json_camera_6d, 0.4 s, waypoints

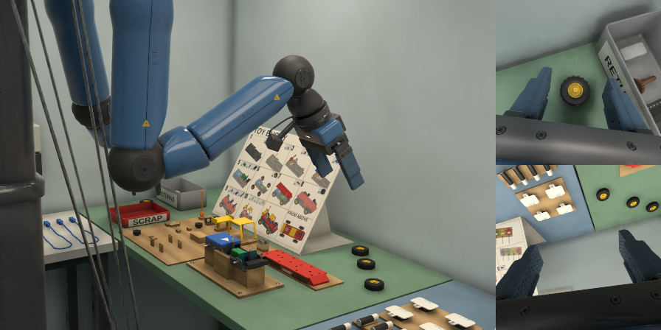R 178 19 1269, 43 80 41, -45 -21 87, 94. L -318 78 2049, -8 53 85, 100 0 9, 64. Base. Camera 595, 2 -97 -23
{"right": {"position": [0.178, 0.019, 1.269], "rotation": [-0.783, 0.560, -0.271, -0.449, -0.208, 0.869], "gripper": 0.094}, "left": {"position": [-0.318, 0.078, 2.049], "rotation": [-0.043, -0.850, 0.525, 0.996, 0.003, 0.086], "gripper": 0.064}, "base": [0.000, 0.000, 0.000]}

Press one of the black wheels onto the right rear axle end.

{"right": {"position": [0.178, 0.019, 1.269], "rotation": [-0.783, 0.560, -0.271, -0.449, -0.208, 0.869], "gripper": 0.094}, "left": {"position": [-0.318, 0.090, 2.055], "rotation": [-0.043, -0.850, 0.525, 0.996, 0.003, 0.086], "gripper": 0.064}, "base": [0.000, 0.000, 0.000]}
